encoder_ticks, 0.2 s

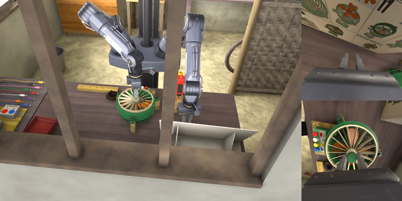R joints -7 54 30 89 -49 63 -45, 480 -1 163, 0 0 -100, 97 24 0, 31. L joints 0 55 -16 72 -9 51 12, 583 279 92, 0 0 -100, 26 -97 0, 20. Torso joints 581. Base. Camera 1511 174 1085, -73 -7 -68, -10 99 1
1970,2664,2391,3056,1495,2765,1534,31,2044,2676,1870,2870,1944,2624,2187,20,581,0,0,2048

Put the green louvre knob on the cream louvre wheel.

1969,2670,2387,3057,1492,2759,1536,23,2044,2676,1870,2870,1944,2624,2187,20,581,0,0,2048
